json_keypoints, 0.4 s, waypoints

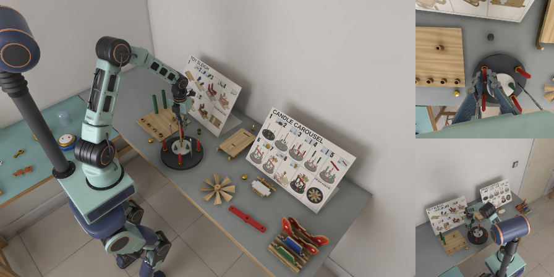R 488 78 113, 0 0 -100, 32 -95 0, 13. Base. Camera -142 -784 1148, 47 50 -73, 73 -68 0
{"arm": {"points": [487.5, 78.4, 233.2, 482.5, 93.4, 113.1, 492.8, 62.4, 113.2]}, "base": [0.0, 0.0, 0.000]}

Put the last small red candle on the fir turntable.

{"arm": {"points": [487.5, 79.8, 223.3, 483.2, 92.9, 103.3, 492.2, 65.8, 103.4]}, "base": [-0.3, 0.6, 0.000]}
